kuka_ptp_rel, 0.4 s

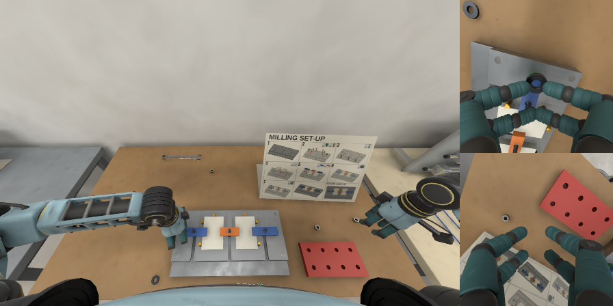R joints 103 117 -116 129 76 -83 -111, 271 -449 159, 0 0 -100, -57 82 0, 22, tips 19 -19 131, 19 19 131, -19 19 131, -19 -19 131. L joints 51 61 -88 139 -127 84 94, 272 172 90, 0 0 -100, 97 26 0, 12, tips 19 14 108, 19 -14 109, -19 -6 108, -19 5 109. Torso joints 822. Base. Head 0 50. Camera 129 -1 668, 65 0 -76, 0 -100 0

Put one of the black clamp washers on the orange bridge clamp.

R: PTP_REL {A1 -0.05, A2 0.10, A3 -0.06, A4 0.07, A5 -0.09, A6 0.10, A7 -0.01}
R: GRIP(22.4)
L: PTP_REL {A1 0.23, A2 -20.11, A3 -0.46, A4 -8.69, A5 -0.69, A6 7.09, A7 8.94}
L: GRIP(0.0)
